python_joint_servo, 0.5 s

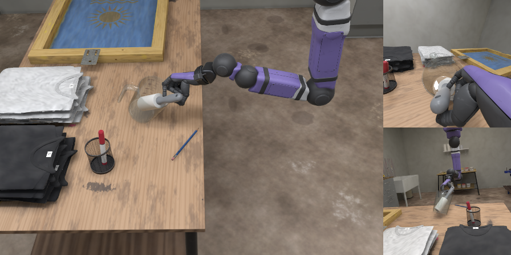R joints 0 -13 126 18 -58 34, 447 -30 983, 46 32 -83, 71 -70 13, 17, tips 16 24 106, 17 76 116, 6 35 84, -9 31 76, -18 31 67. Torso joints 364. Base. Camera 350 974 1879, 2 -70 -72, -100 0 -3
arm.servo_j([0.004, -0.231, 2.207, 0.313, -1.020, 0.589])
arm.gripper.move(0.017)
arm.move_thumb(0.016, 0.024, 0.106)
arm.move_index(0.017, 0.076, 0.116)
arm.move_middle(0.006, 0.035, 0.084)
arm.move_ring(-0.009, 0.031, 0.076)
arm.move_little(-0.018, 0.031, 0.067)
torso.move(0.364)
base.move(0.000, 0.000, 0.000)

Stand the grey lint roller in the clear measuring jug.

arm.servo_j([-0.330, -0.213, 2.149, 1.048, -1.082, -0.096])
arm.gripper.move(0.000)
arm.move_thumb(0.017, 0.036, 0.101)
arm.move_index(0.018, 0.064, 0.107)
arm.move_middle(0.007, 0.032, 0.076)
arm.move_ring(-0.008, 0.029, 0.069)
arm.move_little(-0.017, 0.031, 0.060)
